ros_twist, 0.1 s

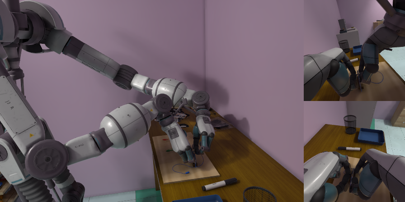R 687 -55 50, 40 35 -85, 9 -94 -34, 5, tips 24 40 133, 27 77 135, 9 55 92. L 715 -54 53, -30 -29 -91, -34 92 -18, 0, tips 24 -48 133, 28 -65 136, 9 -56 78. Base. Camera 606 -849 535, -8 96 -28, 99 6 -8

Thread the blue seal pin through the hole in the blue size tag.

right_twist: {linear: {x: 0.000, y: 0.000, z: 0.000}, angular: {x: 0.00, y: 0.00, z: 0.00}}
right_gripper: {position: 0.006}
right_thumb: {thumb_x: 0.000, thumb_y: 0.000, thumb_z: 0.000}
right_index: {index_x: 0.000, index_y: 0.000, index_z: 0.000}
right_middle: {middle_x: 0.000, middle_y: 0.000, middle_z: 0.000}
left_twist: {linear: {x: -0.023, y: -0.003, z: 0.005}, angular: {x: 0.00, y: 0.00, z: 0.00}}
left_gripper: {position: 0.000}
left_thumb: {thumb_x: 0.000, thumb_y: 0.000, thumb_z: 0.000}
left_index: {index_x: 0.000, index_y: 0.000, index_z: 0.000}
left_middle: {middle_x: 0.000, middle_y: 0.000, middle_z: 0.000}
cmd_vel: {linear: {x: 0.000, y: 0.000}, angular: {z: 0.00}}
